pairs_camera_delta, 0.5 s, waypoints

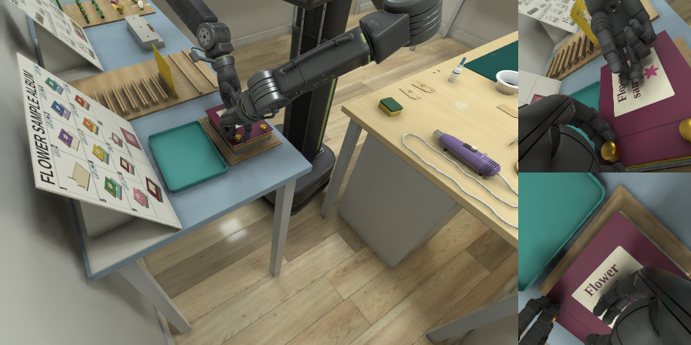R -59 -175 772, 48 79 -37, -12 48 87, 18, tips 13 24 105, 20 55 105, 5 54 104, -8 34 56, -18 33 50. L -54 -93 738, 2 65 76, 83 41 -37, 22, tips 14 -22 103, 20 -56 104, 6 -56 104, -9 -36 48, -19 -35 44. Base. Camera 1368, 1 -64 -77

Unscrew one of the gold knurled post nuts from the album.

R: position x=-1 y=+3 z=+4 rotation rx=-0.5 ry=+0.3 rz=-0.2 grip=+5 thumb thumb_x=+0 thumb_y=+0 thumb_z=+0 index index_x=+0 index_y=+0 index_z=-1 middle middle_x=+0 middle_y=+10 middle_z=+2 ring ring_x=+0 ring_y=+0 ring_z=+0 little little_x=-1 little_y=+0 little_z=+0 | L: position x=-3 y=-1 z=+0 rotation rx=+1.0 ry=+35.8 rz=+44.2 grip=-12 thumb thumb_x=-1 thumb_y=-6 thumb_z=+1 index index_x=+0 index_y=+6 index_z=+1 middle middle_x=-1 middle_y=+7 middle_z=+1 ring ring_x=+0 ring_y=+2 ring_z=+8 little little_x=+1 little_y=+2 little_z=+6 | base forward=+0 left=+0 turn_left=+0.0
